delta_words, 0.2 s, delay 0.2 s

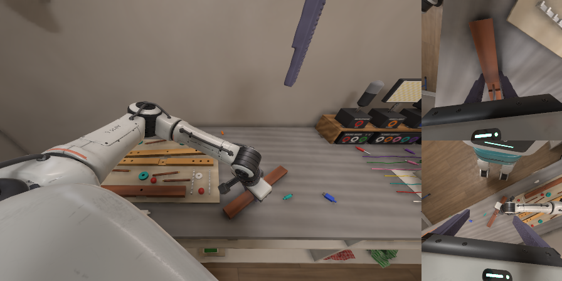R 170 56 165, 0 100 0, -81 0 58, 128. L 162 511 287, 28 94 20, -57 0 82, 39. Base. Head 36 40. Camera 530, 0 64 76, 100 0 0

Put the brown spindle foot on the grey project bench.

R right 0 L down 5 tipaway 0 open 13 B500500500
